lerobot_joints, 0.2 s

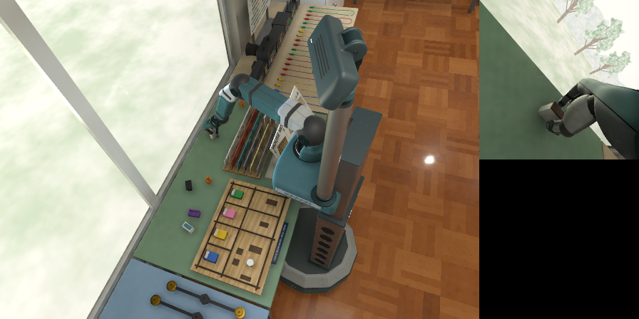R joints 12 76 79 -14 -20, 688 -128 813, 2 -21 -98, 100 7 0, 14, tips 15 26 124, 16 67 125, 7 44 74. Torso joints 797. Base. Camera -177 719 2203, 37 -44 -82, -86 -49 -12
{"j1.pos": 11.8, "j2.pos": 76.2, "j3.pos": 78.6, "j4.pos": -13.6, "j5.pos": -19.9, "grip.pos": 15, "thumb_x.pos": 15.1, "thumb_y.pos": 26.0, "thumb_z.pos": 124.2, "index_x.pos": 15.6, "index_y.pos": 67.0, "index_z.pos": 125.4, "middle_x.pos": 6.5, "middle_y.pos": 43.6, "middle_z.pos": 73.9, "t1.pos": 797.0, "forward.pos": 0.0, "left.pos": 0.0, "turn_left.pos": 0.0}

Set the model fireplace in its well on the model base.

{"j1.pos": 11.8, "j2.pos": 76.6, "j3.pos": 78.4, "j4.pos": -13.9, "j5.pos": -20.0, "grip.pos": 7, "thumb_x.pos": 15.1, "thumb_y.pos": 28.0, "thumb_z.pos": 123.2, "index_x.pos": 15.6, "index_y.pos": 64.0, "index_z.pos": 124.4, "middle_x.pos": 5.5, "middle_y.pos": 43.6, "middle_z.pos": 73.9, "t1.pos": 797.1, "forward.pos": 0.0, "left.pos": 0.0, "turn_left.pos": 0.0}
